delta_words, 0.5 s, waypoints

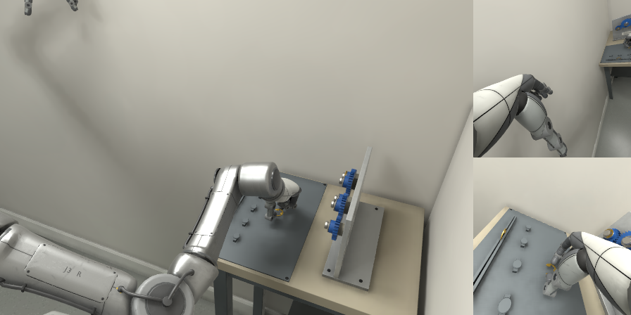R 111 740 782, -2 100 8, 69 -4 72, 10, tips 17 32 123, 18 69 124, 7 47 69, -11 45 61. L -526 307 1158, 0 100 0, -87 0 -50, 104, tips 9 10 133, 25 -112 135, 6 -113 135, -11 -113 131. Base. Camera 758, 0 58 81, 100 0 0

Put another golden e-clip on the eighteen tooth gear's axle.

R right 15 up 26 near 6 tipnear 7 tipright 16 close 10t501512497i502489495m500501499r500502499 L right 0t500500500 B500500500
